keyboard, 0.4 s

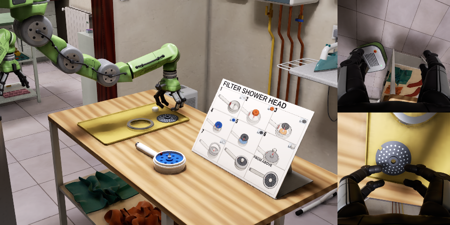R 3 759 1905, 0 100 0, -79 0 61, 42, tips 18 -29 131, 18 28 131, -18 29 131, -18 -29 131. L -773 745 2141, 0 100 0, 64 0 77, 126, tips 18 74 147, 18 -74 147, -18 -74 147, -18 74 147. Base. Camera 806, 0 38 93, 100 0 0

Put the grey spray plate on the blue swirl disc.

R> f9 w1 x1
